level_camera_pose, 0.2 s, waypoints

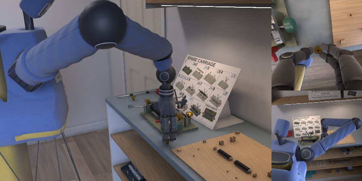R 103 558 1129, 0 100 0, 14 0 -99, 15, tips 0 -19 176, 15 19 178, -15 18 178. Base. Camera 597, -1 30 95, 100 5 0
R526640532500600500514500401015t500500500i500500500m500500500 B500500500

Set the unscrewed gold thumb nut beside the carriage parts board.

R526640532500600500515500401013m500499499
